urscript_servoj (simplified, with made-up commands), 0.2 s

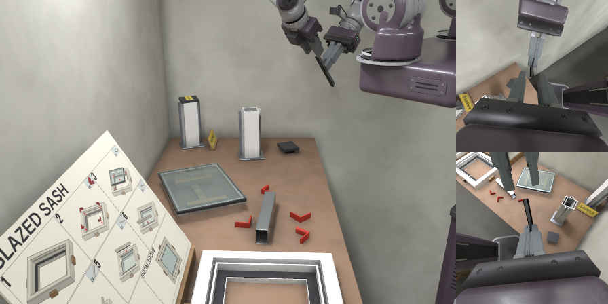R joints -1 1 61 95 75 47 23, 373 -26 310, 7 71 -70, 100 0 10, 3. L joints 3 6 34 115 71 49 24, 368 45 365, 7 -70 -71, -100 0 -10, 28. Torso joints 929. Base. Camera -405 1078 579, 69 -61 -38, -67 -74 -3
right: servoj([-0.0204, 0.0150, 1.0681, 1.6642, 1.3046, 0.8223, 0.4032])
right: rq_move(247)
left: servoj([0.0503, 0.1122, 0.6011, 2.0140, 1.2322, 0.8489, 0.4228])
left: rq_move(179)
set_torso([0.929])
set_base([0.000, 0.000, 0.0000])

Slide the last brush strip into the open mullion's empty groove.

right: servoj([-0.0231, 0.0104, 1.0695, 1.6679, 1.3073, 0.8197, 0.4022])
right: rq_move(255)
left: servoj([0.0533, 0.1084, 0.6029, 2.0176, 1.2335, 0.8501, 0.4182])
set_base([0.011, -0.008, -0.0710])
